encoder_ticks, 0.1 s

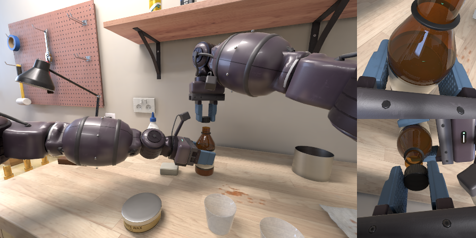R joints 152 24 -74 43 -79 108 -151, 810 98 199, -2 0 -100, -42 91 1, 28. L joints -52 139 93 100 148 -9 127, 808 93 82, 49 -83 -26, -86 -51 -1, 58. Torso joints 54. Camera 363 30 277, 93 32 -19, 33 -95 0
3772,2324,1204,2541,1151,3277,335,28,1458,3631,3101,3185,3728,1949,3494,58,54

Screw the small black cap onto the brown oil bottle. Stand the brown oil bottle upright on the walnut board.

3771,2325,1205,2543,1152,3277,336,23,1459,3631,3101,3184,3728,1949,3494,52,54
